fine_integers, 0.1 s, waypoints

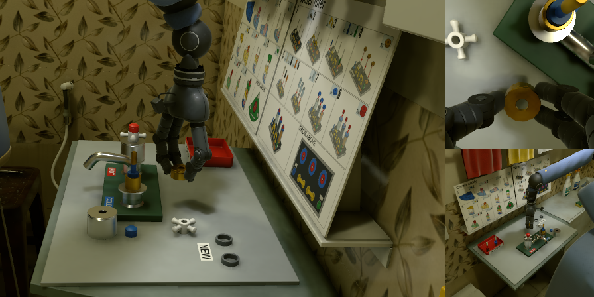R 634 -34 95, 0 0 -100, -76 65 0, 31, tips 0 -26 176, 15 26 177, -15 27 178. Camera 816 -1072 510, -9 94 -33, 99 13 10
63437,-3390,9475,13198,-28488,24,3055,0,-2635,17564,1517,2616,17741,-1517,2726,17768

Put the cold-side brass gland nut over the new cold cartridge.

63477,-3348,10605,16527,-26685,20,1586,0,-509,16769,1517,976,17243,-1517,880,17169
